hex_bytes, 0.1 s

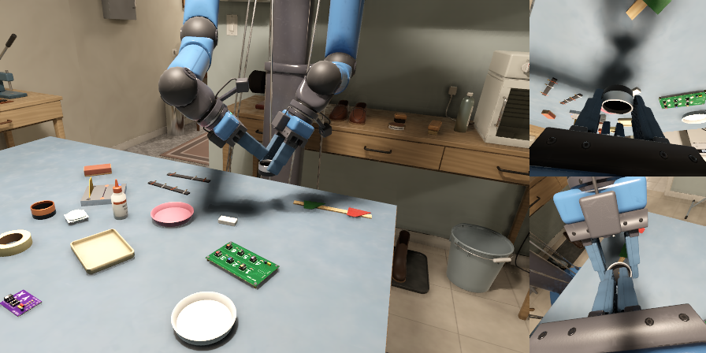R 0 261 739, 73 64 22, 29 0 -96, 8. L 27 293 747, -48 87 -14, 29 0 -96, 44. Base. Camera 406, 2 40 92, 100 -4 0

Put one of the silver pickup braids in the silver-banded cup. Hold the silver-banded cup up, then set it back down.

791801740800800800E7280F85A7FF7E97FE7DC905800800800
